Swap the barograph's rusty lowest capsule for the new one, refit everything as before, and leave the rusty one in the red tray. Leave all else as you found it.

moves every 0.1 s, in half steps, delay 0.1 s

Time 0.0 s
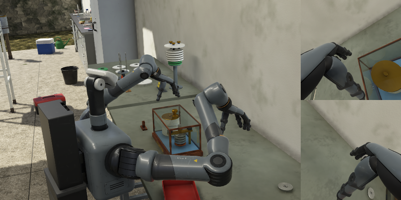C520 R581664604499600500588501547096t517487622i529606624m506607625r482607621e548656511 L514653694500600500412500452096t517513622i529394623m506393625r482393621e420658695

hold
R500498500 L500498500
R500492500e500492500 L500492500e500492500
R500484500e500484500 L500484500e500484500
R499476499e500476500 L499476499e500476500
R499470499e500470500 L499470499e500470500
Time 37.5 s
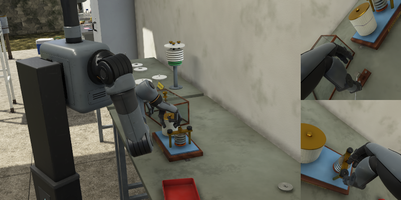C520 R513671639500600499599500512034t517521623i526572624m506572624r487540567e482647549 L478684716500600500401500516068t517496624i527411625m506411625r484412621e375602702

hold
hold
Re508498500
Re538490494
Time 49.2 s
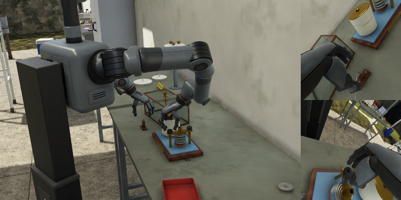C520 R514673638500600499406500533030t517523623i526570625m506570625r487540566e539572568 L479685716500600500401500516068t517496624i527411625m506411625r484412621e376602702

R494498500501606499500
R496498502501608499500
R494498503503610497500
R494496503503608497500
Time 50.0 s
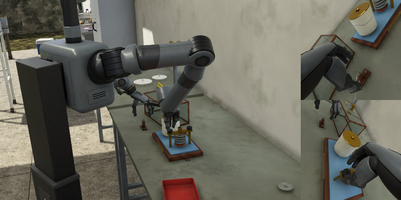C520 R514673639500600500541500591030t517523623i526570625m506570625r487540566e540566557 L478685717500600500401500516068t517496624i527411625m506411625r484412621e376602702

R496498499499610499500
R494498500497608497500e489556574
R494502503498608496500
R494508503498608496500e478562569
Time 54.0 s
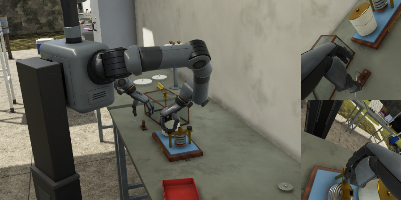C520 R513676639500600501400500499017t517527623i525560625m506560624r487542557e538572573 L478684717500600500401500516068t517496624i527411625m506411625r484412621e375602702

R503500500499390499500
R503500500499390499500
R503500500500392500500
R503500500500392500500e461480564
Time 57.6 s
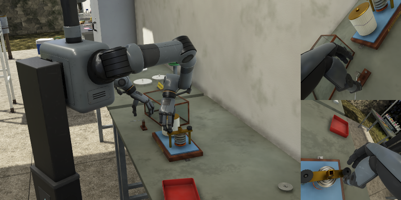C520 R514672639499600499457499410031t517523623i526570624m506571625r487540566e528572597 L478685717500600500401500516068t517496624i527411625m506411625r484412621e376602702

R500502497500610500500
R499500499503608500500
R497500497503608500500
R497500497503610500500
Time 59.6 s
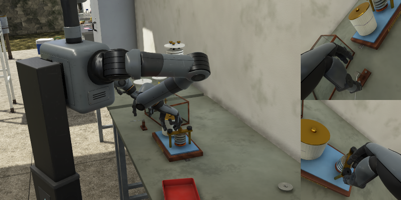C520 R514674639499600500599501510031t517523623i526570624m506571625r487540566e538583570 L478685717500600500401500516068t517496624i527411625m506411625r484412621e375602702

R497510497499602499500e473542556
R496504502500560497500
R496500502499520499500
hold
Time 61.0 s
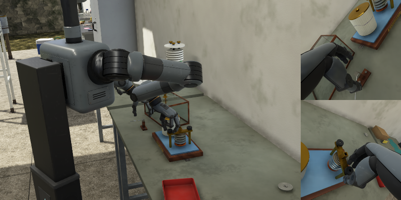C520 R514676639500600499588500453030t517523623i526570624m506570625r487540566e533592580 L478685716500600500401500516068t517496624i527411625m506411625r484412621e375602702

Ri500496500m500494500
R501498499500498500500t500499500i500495500m500494500
R501498499500498500500m500494500
R501500499500496500500i500495500m500497500
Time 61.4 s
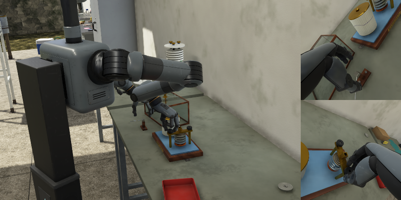C520 R514676639500600499589500454022t517525624i525564625m506563625r487540566e533592580 L478685716500600500401500516068t517496624i527411625m506411625r484412621e375602702

R500500500500494500500i500495500m500500499
R499500501500488500500i500495500
R497500500500474500500t500506499i500499499m500496498
R499500499500456500500t501513497i500496498m500492497r500500498
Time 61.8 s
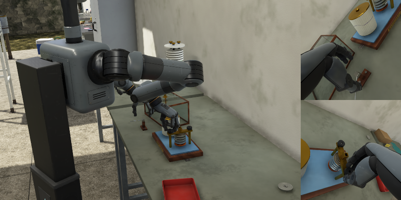C520 R514676639500600499592500461021t517524624i525561625m506562625r487540566e534591580 L479685716500600500401500516068t517496624i527411625m506411625r484412621e375602702

R500500500500428500500t501516496i500494497m500490497r500500497e516460477
R500500500500404500500i499493497m500492497
R499500501501392501500t501516496i499492498m500491497r500500497e520444448
R499500501501390501500t501519495i499492498r500500497
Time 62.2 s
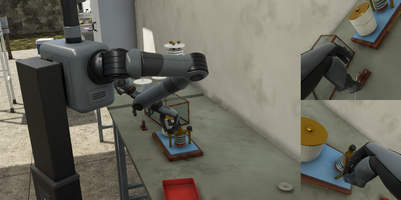C520 R514676639501600499598500520017t517527623i525561624m506560624r487540563e537584574 L478685716500600500401500516068t517496624i527411625m506411625r484412621e375602702

R497500500501390501500t501521494i499491497m500490496e514448434
R497500500499390501500r500500497
R499500499499392501500t501520494e504470428
R499500499501388501500i499490497r500501497
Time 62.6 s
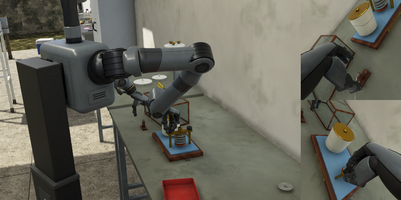C520 R514676639501600499551500586017t517527623i525560624m506560625r487540560e540572561 L479685716500600500401500516068t517496624i527411625m506411625r484412621e375602702

R499500499501388501500
R501500499500390503500
R500500500500390503500r500501499
R501500499499390501500e500500538
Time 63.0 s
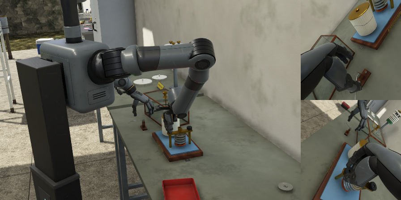C520 R514676639501600500469500595017t517527623i525561625m506560625r487541558e540567554 L479684716500600500401500516068t517496624i527411625m506411625r484412621e375602702

R501500499499390501500
R501500499499390501500
R503500500499390501500
R503500500497390500500
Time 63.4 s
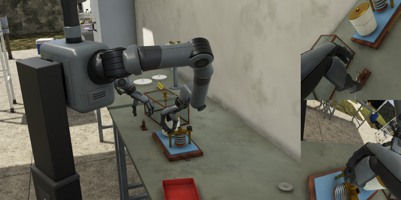C520 R513675639500600501408500540017t517527623i525561625m506560625r487542557e540569564 L478685716500600500401500516068t517496624i527411625m506411625r484412621e375602702

R503500500499392499500
R503500500499390499500
R503500500499390499500
R503500500499392499500e460494583
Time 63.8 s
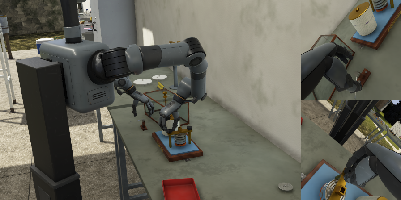C520 R514675638499600500409500458017t517527623i525561625m506560625r487542557e535572583 L478685717500600500401500516068t517496624i527411625m506411625r484412621e375602702

R503500503500392500500
R503500503500390500500
R501500501499390499500
R501500501500390497500
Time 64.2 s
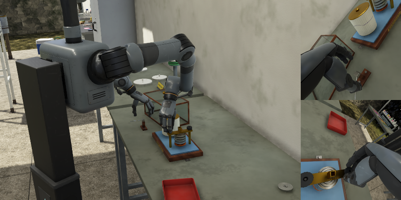C520 R514675638499600500470499405017t517527623i525561625m506560625r487542557e526570599 L478685716500600500401500516068t517496624i527411625m506411625r484412621e375602702

R501500501500390500500
R501500501500390500500
R501500501500392500500
R501500501500392500500
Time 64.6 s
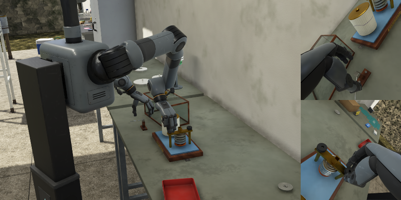C520 R514675639500600499551499414017t517527623i525561625m506560625r487542557e519563607 L478685716500600500401500516068t517496624i527411625m506411625r484412621e376602702

R500500503501392499500
R501500501501392499500
R500500500500390500500e493462493
R500500500499398499500
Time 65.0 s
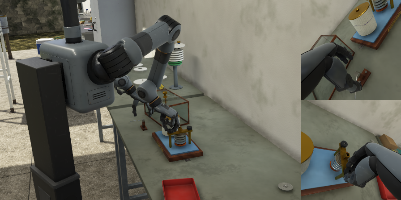C520 R514675639501600500598499481017t517527623i525560625m506560625r487542557e514552609 L478685716500600500401500516068t517496624i527411625m506411625r484412621e376602702

R500500500500438500500
hold
hold
hold
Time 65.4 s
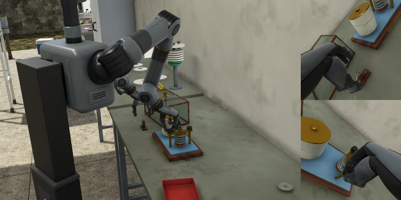C520 R514675640501600499598499519017t517527623i525561625m506560625r487542557e514547608 L479685716500600500401500516068t517496624i527411625m506411625r484412621e375602702

hold
hold
R500502497
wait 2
R500500497500502500500t500510497i500495498m500495498
R500500497500504500500t500499500i500499500m500499500
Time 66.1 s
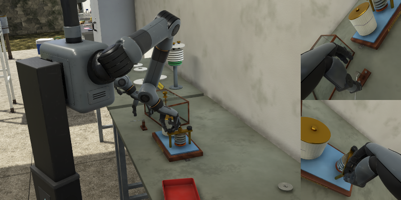C520 R514675640501600500598499518017t517527623i525561625m506560625r487542557e514548608 L478685717500600500401500516068t517496624i527411625m506411625r484412621e375602702

R500498497500510500500i500501500m500501500
R498496496500518500500t500499500i500502500m500502500
R497494497500534500500t500499500i500502500m500502500
R497490500500552500500t500498500i500502500m500503500
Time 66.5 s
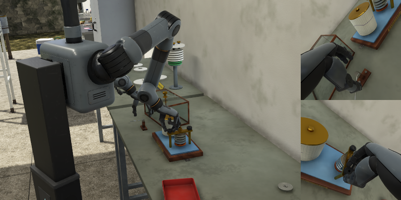C520 R514675639501600499599499511021t517525624i525563625m506562625r487542557e514548608 L479685717500600500401500516068t517496624i527411625m506411625r484412621e375602702

R499488501500576500500t500495500i501507500m500508500r500499504
R501490501500598500500t500498500i501508499r500498506
R503496500500608500500t499500500i500505499r500498506
R503500500501608501500i500501500r500499505
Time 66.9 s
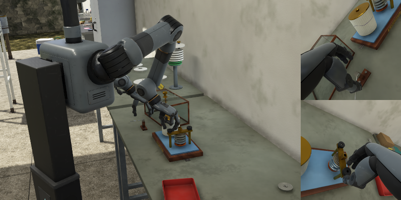C520 R514672639501600499590499456031t517522624i526569625m506569625r487541560e517554607 L478684716500600500401500516068t517496624i527411625m506411625r484412621e375602702

R501500499501608501500t500501500r500500504
R501500499500608500500t500501500
R500500500500606500500
R500500497500608500500
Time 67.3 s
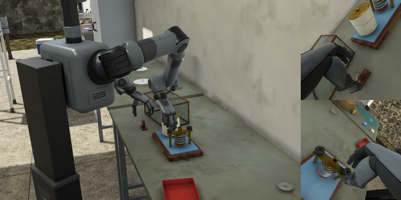C520 R514672639500600499528499404031t517523623i526571625m506570625r487540566e522564604 L479685716500600500401500516068t517496624i527411625m506411625r484412621e375602702

R500500497501608501500m500500499
R501502499501608501500e534520450
R500502497501608501500
R500500497501608499500
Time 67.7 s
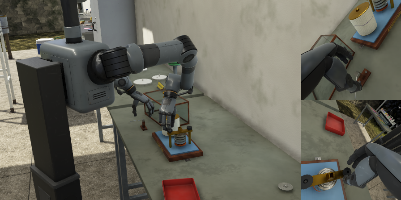C520 R514672639500600499448499415030t517523624i526570625m506570624r487540566e529572595 L478685716500600500401500516068t517496624i527411625m506411625r484412621e375602702

R499500499501608499500
R497500497501608501500
R497500497503608500500
R499500499503608500500
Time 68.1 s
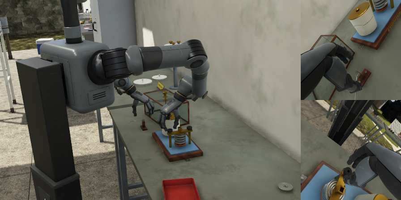C520 R514673638500600499402499482030t517523624i526570625m506570624r487540566e537573578 L479685716500600500401500516068t517496624i527411625m506411625r484412621e375602702

R496498499503608500500e514482410 Le499500499
R496498499503608500500
R494500500501608499500
R496500502501608499500
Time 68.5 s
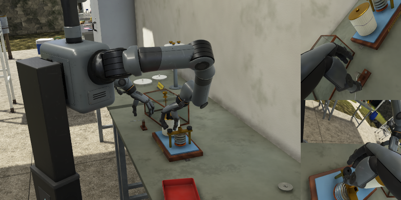C520 R514673638500600499420500560030t517523624i526570625m506570624r487540566e540569559 L479684716500600500401500516068t517496624i527411625m506411625r484412621e375602702

R496496502503608497500
R494496503503608497500
R496496504504608498500e499492516
R497498503503610497500e506542497
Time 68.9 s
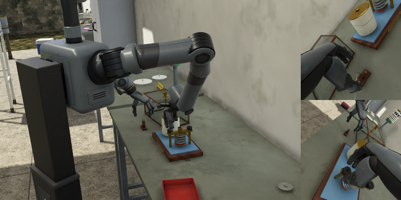C520 R514673638500600499490501600030t517523624i526570625m506570624r487540566e539561556 L479685716500600500401500516068t517496624i527411625m506411625r484412621e375602702

R498500496500608497500
R497500494499608499500
R496498499499608499500
R496498502498608496500e489560574
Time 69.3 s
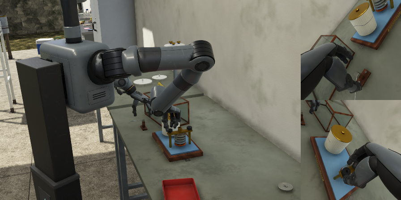C520 R515673639499600500568500574030t517523624i526570625m506570624r487540566e540571560 L479684716500600500401500516068t517496624i527411625m506411625r484412621e375602702

R494502503498608496500
R494508503498608496500e479562568
R497510500499608499500e473560562
R497510500499600499500e474546552
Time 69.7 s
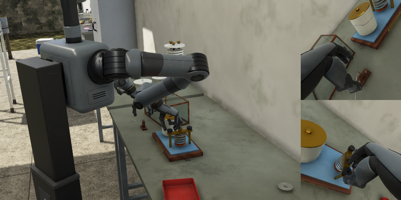C520 R514674639499600500600501499030t517523624i526570625m506570624r487540566e537585574 L478685717500600500401500516068t517496624i527411625m506411625r484412621e375602702

R497504500499560499500e483524533
R496498502499520499500
R497498500
hold
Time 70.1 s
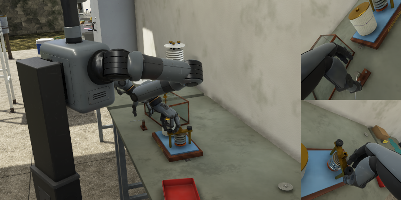C520 R514676639499600499588500452030t517523624i526570625m506570624r487540566e534591581 L478685717500600500401500516068t517496624i527411625m506411625r484412621e375603702

Rt500503500i500497500m500498500
Rt500505500i500495500m500496500
R501500499i499495500m500496500
R501500499500498500500t500504500i499495500m500496500
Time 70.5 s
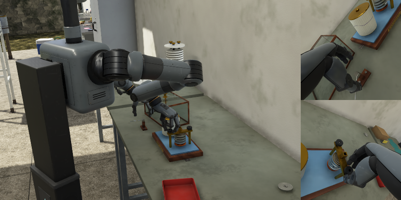C520 R514676639500600499588500453026t517526624i525568625m506569624r487540566e533591581 L479685716500600500401500516068t517496624i527411625m506411625r484412621e375602702

Rt500499500i499495500m500496500
R501498499500498500500i499494500m500496501
R501500499500496500500i500499500m500496501
R500500500500492500500m500495500
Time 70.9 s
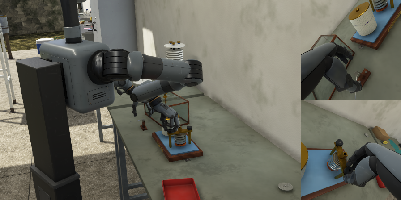C520 R514676639500600499589500454021t517525624i525563625m506564625r487540566e534591580 L478685716500600500401500516068t517496624i527411625m506411625r484412621e375602702

R499500501500488500500m500494499
R500500500500474500500t500505499i500496499m500498499
R500500500500456500500t501513497i499492498m500495497r500500498
R499500501500428500500t501517496i499490498m500493497r500500497e515462478
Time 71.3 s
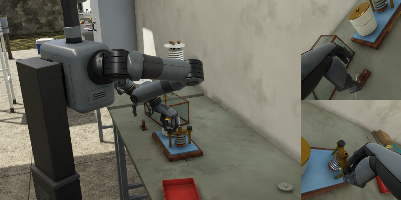C520 R514676639500600499594500465020t517525624i525563625m506560625r487540566e534590579 L479685716500600500401500516068t517496624i527411625m506411625r484412621e375602702

R500498503500402500500i499491497m500493497
R499498501500392500500t501516496r500500497e520440451
R499500501501392501500t502519495i499490497m500492497r500500497
R499500501500390503500t502521494i499489497m500491496e515446433
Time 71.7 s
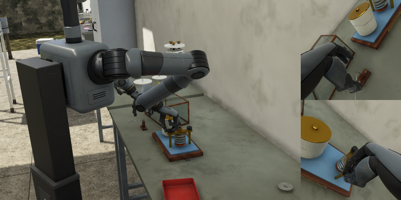C520 R514676639501600499595499531017t516527624i525561625m506560625r487540563e538580572 L479685716500600500401500516068t517496624i527411625m506411625r484412621e375603702

R497498500500390503500i499489496r500500497e506464422
R497500500501388501500
R497500500501388501500r500501497
R499498499501388501500
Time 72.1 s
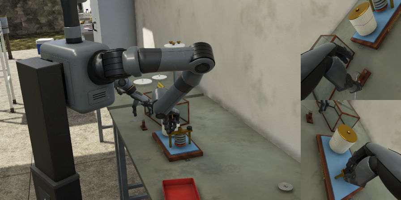C520 R514676639501600499540500592017t516527624i525561625m506560625r487540559e540571556 L479685716500600500401500516068t517496624i527411625m506411625r484412621e375603702

R499498499500388503500
R499500499499390501500m500490495r500501499
R499500499499392501500e502508534
R499498499499390501500
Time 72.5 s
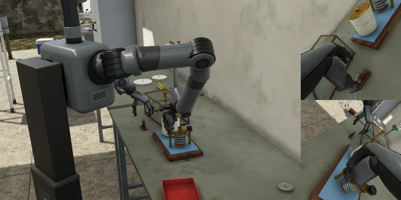C520 R514676639501600500458500591017t516527624i525561625m506560625r487541557e540567555 L479685716500600500401500516068t517496624i527411625m506411625r484412621e375603702

R499500499499390501500
R500500497499390501500
R500498497499390501500
R501498499497390500500e478508596
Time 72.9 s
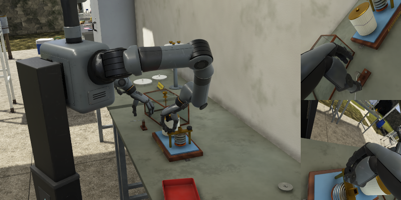C520 R514675639500600501404500528017t516527624i525561625m506560624r487542557e539571569 L478685716500600500401500516068t517496624i527411625m506411625r484412621e375603702

R501498499499392499500
R501498499500392500500
R501498499500388500500e460494583
R501498499499390499500
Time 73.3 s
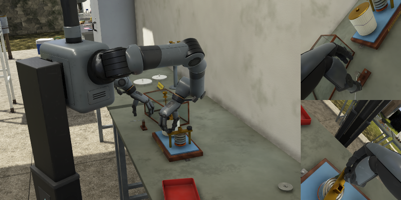C520 R513675639499600501415500448017t516527624i525561625m506560624r487542557e533573588 L478685717500600500401500516068t517496624i527411625m506411625r484412621e375602702

R501500499499390499500
R503498500499390499500
R501498501499388499500t503521493m500490496r500501499
R500500500500390500500e462458539
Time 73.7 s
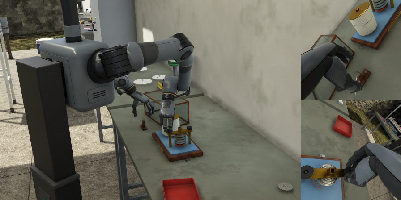C520 R514675639499600500482500402017t516527624i525561625m506560624r487542557e524569602 L478685716500600500401500516068t517496624i527411625m506411625r484412621e376602702

R500500500500390500500
R501498501499390499500
R501498501499390499500
R500500500500390500500
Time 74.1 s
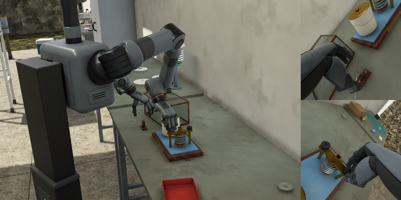C520 R514675639500600499562499422016t516528623i525561625m506560625r486543556e517559608 L478685716500600500401500516068t517496624i527411625m506411625r484412621e375603702

R500500500500398500500
R500496500500438500500e494474497
R500494500500478500500
hold
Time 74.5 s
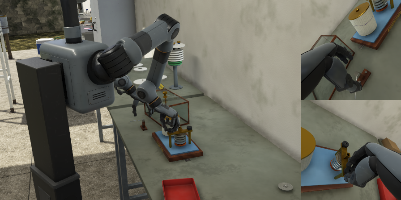C520 R514675639501600499598499480016t516528623i525561625m506560625r486543556e513551609 L478684716500600500401500516068t517496624i527411625m506411625r484412621e375602702

Rt503514496i499491497m500493497
hold
hold
Rt501515496
